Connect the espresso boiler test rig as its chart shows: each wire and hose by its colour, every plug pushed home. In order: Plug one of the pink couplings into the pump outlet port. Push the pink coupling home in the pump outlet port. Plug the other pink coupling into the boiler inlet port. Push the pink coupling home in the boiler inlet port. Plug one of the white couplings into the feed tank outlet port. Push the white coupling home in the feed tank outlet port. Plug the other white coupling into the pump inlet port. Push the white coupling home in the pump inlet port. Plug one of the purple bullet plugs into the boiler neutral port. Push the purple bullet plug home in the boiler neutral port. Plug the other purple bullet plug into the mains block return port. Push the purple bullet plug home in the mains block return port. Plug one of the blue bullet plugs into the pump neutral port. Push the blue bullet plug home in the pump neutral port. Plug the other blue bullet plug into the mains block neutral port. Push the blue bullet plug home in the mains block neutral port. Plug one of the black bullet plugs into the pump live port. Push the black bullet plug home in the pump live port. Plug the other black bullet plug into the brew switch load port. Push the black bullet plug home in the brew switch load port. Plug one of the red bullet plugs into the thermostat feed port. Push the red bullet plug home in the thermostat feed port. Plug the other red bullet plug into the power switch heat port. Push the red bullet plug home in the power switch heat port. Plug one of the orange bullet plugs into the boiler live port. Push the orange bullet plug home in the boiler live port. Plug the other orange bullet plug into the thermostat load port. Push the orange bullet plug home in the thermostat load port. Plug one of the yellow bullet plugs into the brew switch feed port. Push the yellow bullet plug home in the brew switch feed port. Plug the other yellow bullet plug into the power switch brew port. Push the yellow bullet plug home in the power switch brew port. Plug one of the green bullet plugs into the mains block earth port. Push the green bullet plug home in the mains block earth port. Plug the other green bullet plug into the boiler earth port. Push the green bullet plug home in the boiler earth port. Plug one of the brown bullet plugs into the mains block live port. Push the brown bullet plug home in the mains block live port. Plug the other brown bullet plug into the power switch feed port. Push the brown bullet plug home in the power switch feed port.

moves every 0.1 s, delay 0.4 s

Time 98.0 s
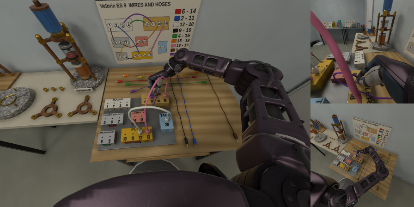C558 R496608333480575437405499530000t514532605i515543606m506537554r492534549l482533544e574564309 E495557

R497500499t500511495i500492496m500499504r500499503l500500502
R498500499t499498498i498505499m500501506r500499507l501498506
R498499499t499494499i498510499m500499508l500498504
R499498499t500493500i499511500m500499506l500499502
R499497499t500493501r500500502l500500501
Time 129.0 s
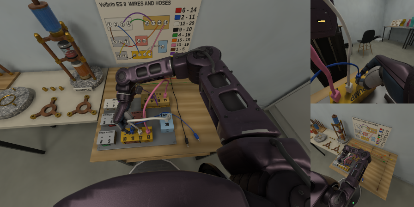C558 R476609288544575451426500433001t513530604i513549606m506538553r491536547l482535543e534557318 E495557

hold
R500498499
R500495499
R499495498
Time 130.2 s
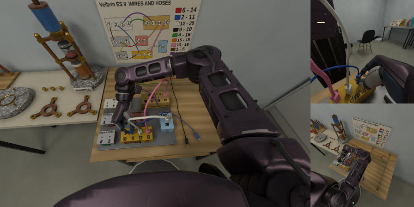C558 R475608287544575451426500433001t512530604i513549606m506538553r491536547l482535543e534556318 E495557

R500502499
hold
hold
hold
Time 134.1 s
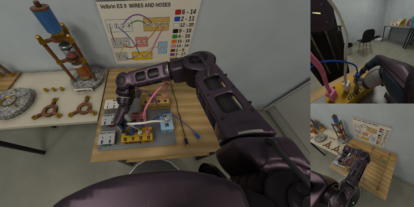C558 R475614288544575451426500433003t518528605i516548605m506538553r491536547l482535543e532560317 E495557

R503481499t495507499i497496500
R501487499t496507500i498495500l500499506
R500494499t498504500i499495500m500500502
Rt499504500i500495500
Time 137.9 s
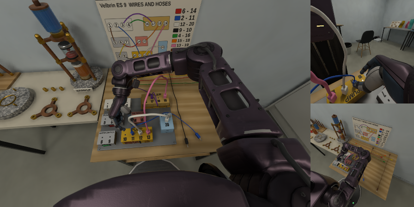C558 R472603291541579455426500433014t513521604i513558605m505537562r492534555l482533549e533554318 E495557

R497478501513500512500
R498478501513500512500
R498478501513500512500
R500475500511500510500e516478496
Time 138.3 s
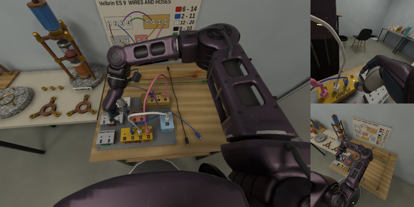C558 R470594294527592470426500433015t513520604i512559605m505536563r492534555l482533549e537543318 E495557

R502469499506501505500e512476495
R504461499501503501500e510476494
R505454499499504499500e510476492
R508448500498504499500e510475491
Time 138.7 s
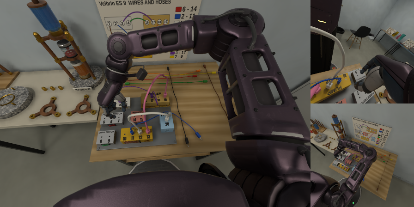C558 R468586295512598487426500433015t513520604i512559605m505536563r492534555l482533549e543536316 E495557

R512445499498503499500e512474489
R520448498498503498500
R531455497497503497500
R542467497496504497500
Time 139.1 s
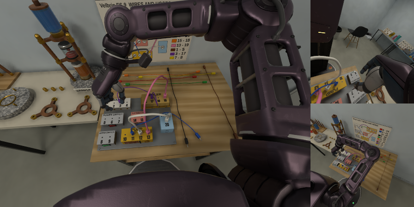C558 R470572295509599489423500436015t513520604i512559605m505536563r492534555l482533549e548528314 E495557

R551479496496503497500e545497485
R554493496496503497500e548504484
R555505496496503496500e548511483
R553517497495503496500e546519483
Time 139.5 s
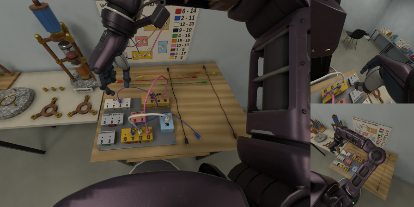C558 R480553295511598486421500439015t513520604i512559605m505536563r492534555l482533549e555520310 E495557

R550528497494502495500e542520482
R545536497494502495500e537517481
R540541497493502495500e532517482
R536544498493502495500e527518484
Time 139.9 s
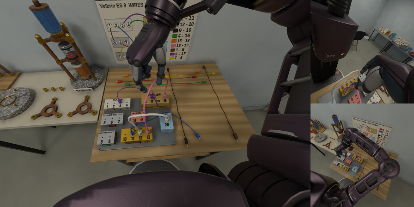C558 R500551294513597480418500443015t513520604i512559605m505536563r492534555l482533549e572521304 E495557

R533547498493501495500e522521487
R530549499493501495500e517521490
R528551499492501494500e514522493
R527552499492501494500e511522495
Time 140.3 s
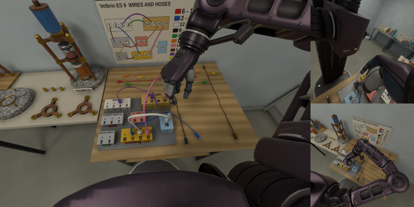C558 R518564293518594472416500446015t513520604i512559605m505536563r492534555l482533549e587528297 E495557

R526552498492501494500e506521498
R524551499491501494500e504520500
R523550499491501494500e500519503
R522548499492501494500e497517505
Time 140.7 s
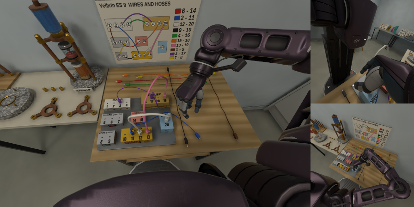C558 R530583292523589462415499447015t513520604i512559605m505536563r492534555l482533549e594536293 E495557

R520544499492500494500e495516507
R517538499493500495500e495516507
R514533499494500496500e494514508
R510528500496500497500e493512507
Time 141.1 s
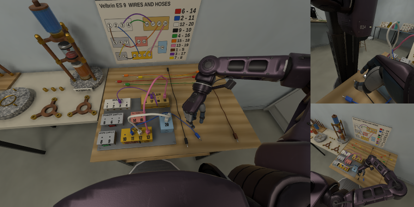C558 R538601291529583452414499448015t513520604i512559605m505536563r492534555l482533549e596544293 E495557

R506523500497500498500e494509506
R503514500
R501507499500500499500
hold
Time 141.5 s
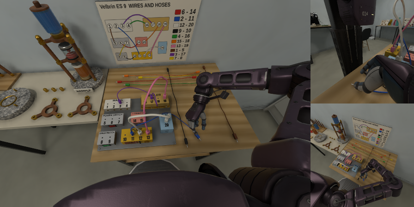C558 R546617291533575443414499449015t513520604i512559605m505536563r492534555l482533549e594551295 E495557

hold
hold
R495504498
R491509497
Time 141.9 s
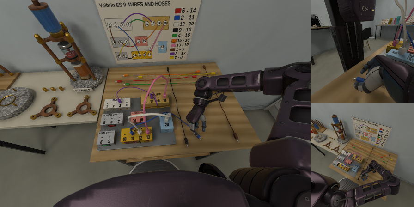C558 R548622291535573441414500449015t513520604i512559605m505536563r492534555l482533549e592553297 E495557

R492512497
R496512498
hold
R499503499
hold
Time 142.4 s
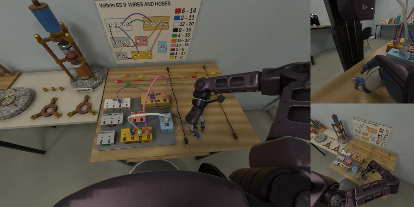C558 R547624290535573441414500449015t513520604i512559605m505536563r492534555l482533549e591554298 E495557

hold
Rt500505500i500496500
R499501500
Rt500505500
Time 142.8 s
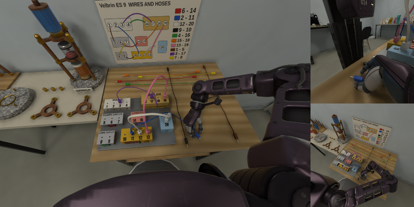C558 R546627290535573441414500449015t513520604i512559605m505536563r492534555l482533549e590556299 E495557

Rt500504500i500496500
Rt500504500
Rt500504500i501496500
Rt500504500i501496500
Rt500504500i501496500
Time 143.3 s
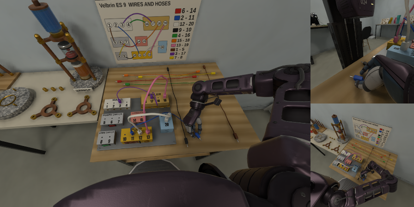C558 R546628290535573441414500449009t513525604i513555605m505536563r492534555l482533549e590556299 E495557

Rt500501500i500499500
Rt500506498i500494498m500500499
Rt501512496i501489496m500500497r500500498l500500498
Rt501515494i502486494l501500498
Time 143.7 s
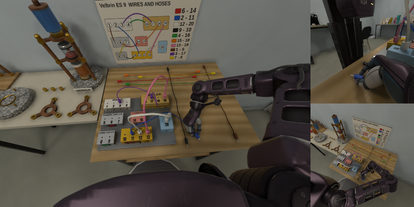C558 R546628290535573441414500449003t513529605i513552605m505536563r492534555l482533549e590556299 E495557

Rt501514495i502487495m500500497r500500497
R499500499t501514495i502486495m500500497l501501498
Rr500500498
Rm500500497r500500498l500500498
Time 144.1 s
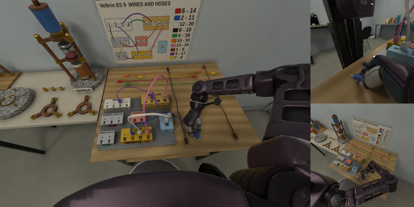C558 R546628290535573441414500449001t513530604i513550605m505536561r492534555l482533549e590556299 E495557

hold
Rm500500497r500500498l500500498
hold
hold
R499492499m500501498r500501498l500501499
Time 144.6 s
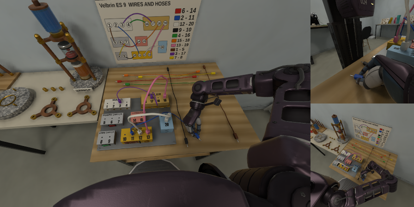C558 R546628290535573441414500449000t513530604i513550605m505537556r492533551l482533546e590556299 E495557

R499484499501500501500
R499481499506500504500
R499485499512500507500
R498488499515500509500r499501499l500501499
R497489499517500510500e519489478
R496489499517500510500e518488478
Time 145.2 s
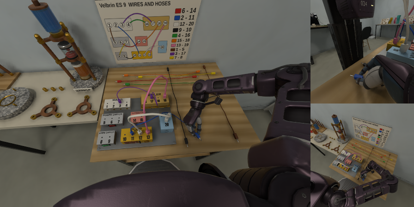C558 R546625290535573442414500449001t513530604i513550605m505537553r492534548l482534544e591555298 E495557

R495490499517500510500e519492476
R495491499516500510500
R495491499516500510500
R494492500517500510500
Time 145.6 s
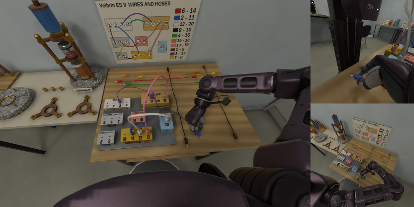C558 R545621290528584453414500449001t513530604i513550605m505538553r492535547l482535543e598550291 E495557

R494492500517500510500
R494492500517500510500
R494492500517500510500
R494493499517500510500
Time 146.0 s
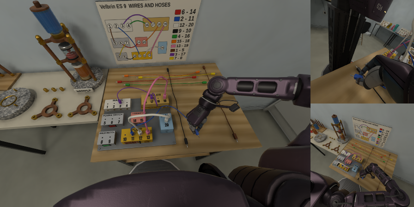C558 R543619291516595474414500449001t513530604i513550605m505538553r491535547l482535543e604549282 E495557

R494491500516500510500
R494481500511501507500
R494468502506503504500
R495454502504504502500
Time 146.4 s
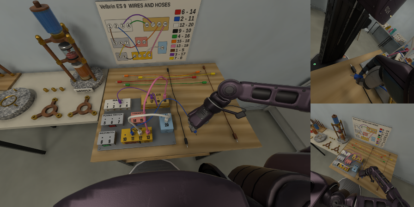C558 R541616292503600496414500449001t513530604i513550605m505538553r491535547l482535543e610550272 E495557

R497446502504505502500
R498441500504506502500
R498439500504507502500
R498439501504507502500
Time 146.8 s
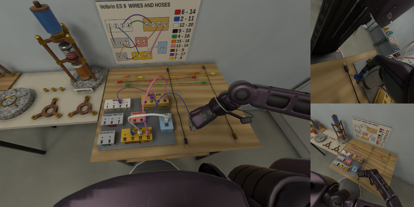C558 R538608293491598515413500450001t513530604i513550605m505538553r491535547l482535543e613551264 E495557

R498439503505506502500
R497439507505506502500
R495440511504506502500
R491444520504507502500e492473517
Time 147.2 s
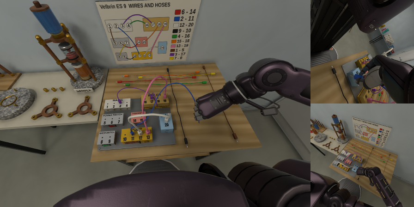C558 R537589293490597521410500456001t513530604i513550605m505538553r491535547l482535543e614548258 E495557

R486452530505507502500e488468521
R479468541505507502500
R472485546505506502500t502514495r500501500
R460497542505507502500
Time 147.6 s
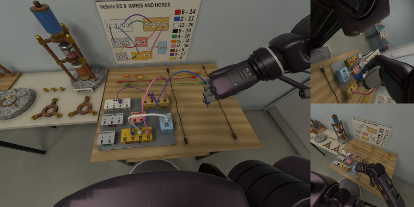C558 R537563296490595529407501464001t513530604i513550605m505538553r491535547l482535543e614543260 E495557

R450500532506507501500
R441501519506507501500e469470532
R438501510507507501500e464466528
R437501504507506502500e460464524
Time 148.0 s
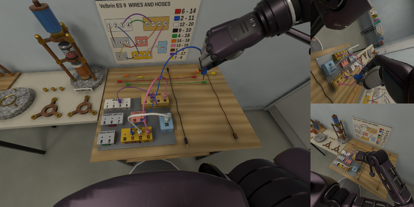C558 R530549310490593536404500473001t512530604i513550605m505538553r491535547l482535543e608531271 E495557

R436500503506506502500
R436500503506506502500
R436501504506507501500
R436501505506507501500e437468514
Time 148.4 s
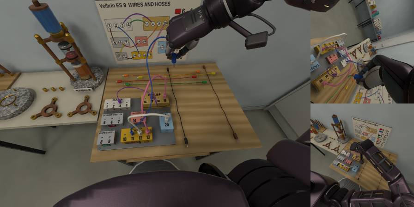C558 R510549319493590543402501482001t513530604i513550605m505538553r491536547l482535543e596519283 E495557

R436501506506507501500e434472510
R436501506506506501500e432478508
R437503506506506501500e432485506
R443514506506506501500
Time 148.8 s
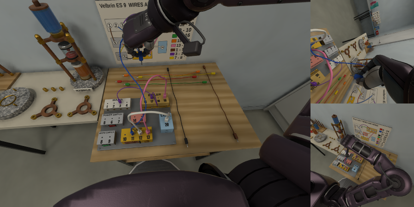C558 R486549321496586550400501490001t513530604i513550605m505538553r491536547l482535543e576506292 E495557

R451527505506507500500
R465544503506507500500
R478554502506506500500
R489562500506506500500
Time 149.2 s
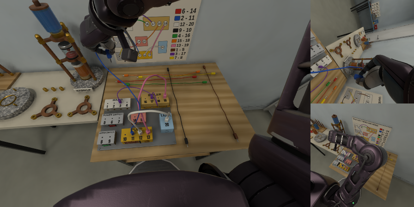C558 R463549324500582557400501499001t513530604i513550605m505538553r491536547l482535543e551497295 E495557

R495563499506506500500e475548529
R497563498506506500500e481563534
R498560498506506500500e486573533
R499556498e491572526
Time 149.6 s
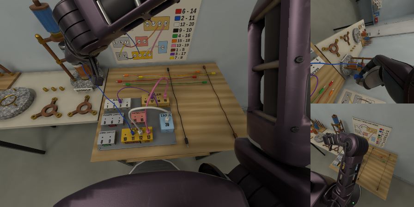C558 R450560326505579562400501507001t513530604i513550605m505538553r491536547l482535543e531501299 E495557

R500550499e497568518
R500544499e502560512
R500537499e506555508
R500529499
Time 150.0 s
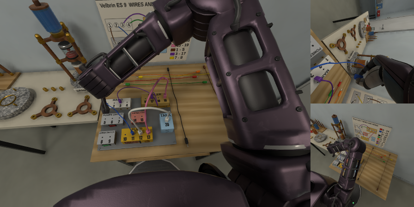C558 R448587326511573567401500516001t513530604i513550605m505538553r491536547l482535543e523522311 E495557

R500522499e503531501
R500513499e502519500
Re501508500
R500500499
